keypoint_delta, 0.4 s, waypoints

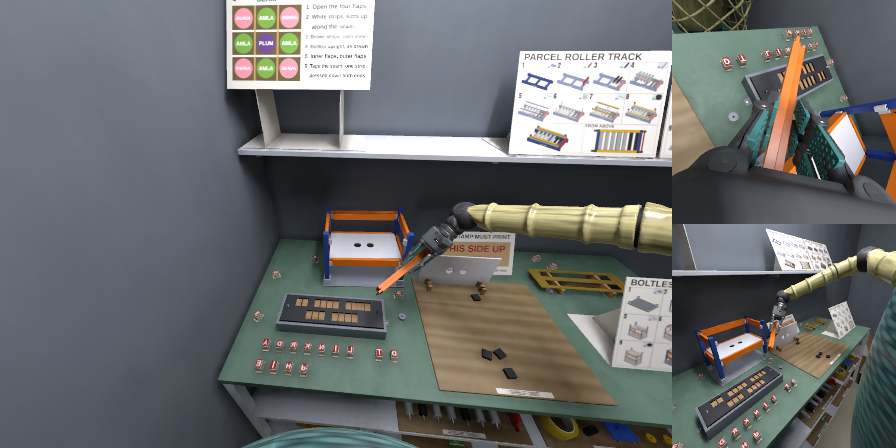R 248 550 533, -67 71 -22, -60 -35 72, 22. Base. Camera 805, 0 58 81, 100 0 0

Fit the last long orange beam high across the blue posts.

R415464549460477545502500542 B500500500
